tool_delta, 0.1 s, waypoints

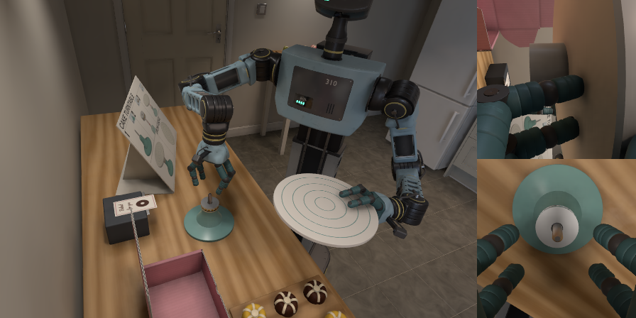R -37 536 656, -3 100 -8, -90 1 43, 56, tips 19 -36 130, 19 36 131, -19 36 131, -19 -36 131. L 291 488 526, -95 -16 -25, 15 -99 4, 6, tips 19 33 131, 19 11 113, -19 11 113, -19 32 131. Base. Camera 696, 4 56 82, 100 -8 0

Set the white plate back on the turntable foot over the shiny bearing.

R508503435500514498501t500500500i500500500m500500500r500500500 L486497513500500500494t500499500i500508492m500508492r500496498 B500500500
